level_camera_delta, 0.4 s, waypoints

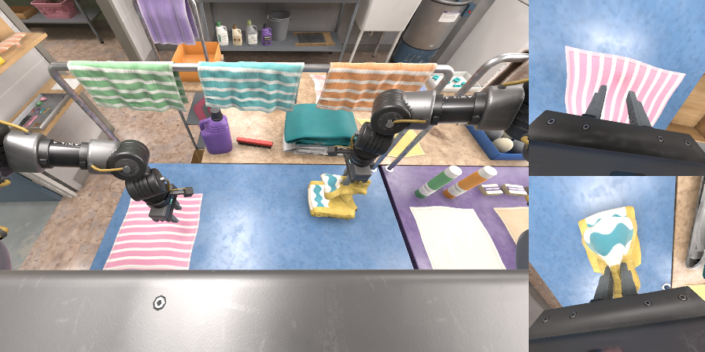R 283 594 355, 0 100 0, 1 0 100, 14. L -310 665 258, 0 100 0, -1 0 -100, 36. Base. Head 0 58. Camera 1626, 0 85 53, 100 0 0

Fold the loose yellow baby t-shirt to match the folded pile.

R516483502500500500497 L500500500500500500500 B500500500 E500500
